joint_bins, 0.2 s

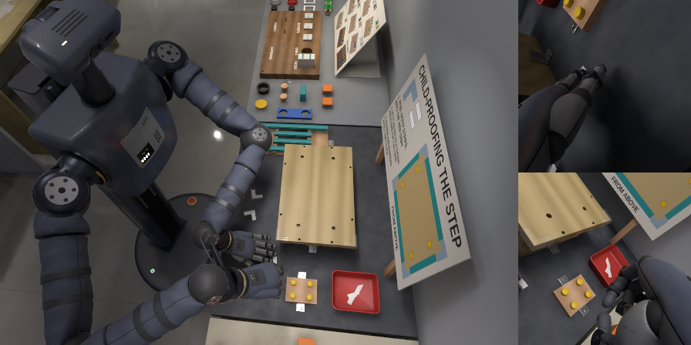R joints 58 55 -52 112 72 -69 9, 525 -195 202, 0 0 -100, 76 65 0, 0, tips 17 36 106, 18 58 108, 6 44 74, -10 40 66, -22 39 59. L joints 63 -7 -99 86 43 -104 102, 392 -91 8, -25 22 -94, -96 -21 21, 29, tips 56 -104 75, 26 -143 97, 4 -153 102, -18 -145 97, -40 -122 85. Torso joints 662. Base. Camera 646 -363 1035, -26 47 -85, 92 38 -7

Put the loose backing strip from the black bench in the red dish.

128 128 128 128 128 128 128 1 128 128 128 128 128 128 128 128 128 128 128 128 128 128 128 128 130 127 132 128 128 125 37 128 128 128 128 128 128 128 128 128 128 128 128 128 128 128 128 128 128 128
